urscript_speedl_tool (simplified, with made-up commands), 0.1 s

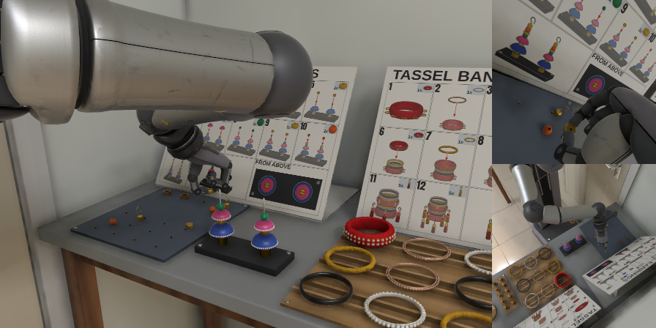R -76 295 780, -7 99 12, 88 0 47, 3, tips 15 28 90, 15 49 91, 6 37 55, -8 35 49. Base. Camera 1143, -1 29 96, 100 3 0

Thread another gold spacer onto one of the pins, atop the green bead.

speedl(in_tool([-0.183, -0.013, -0.120, 0.07, 0.01, -0.54]), a=5)
rq_move(255)
set_thumb([0.000, 0.000, 0.000])
set_index([0.000, 0.000, 0.000])
set_middle([0.000, 0.000, 0.000])
set_ring([0.000, 0.000, 0.000])
set_base([0.000, 0.000, 0.00])
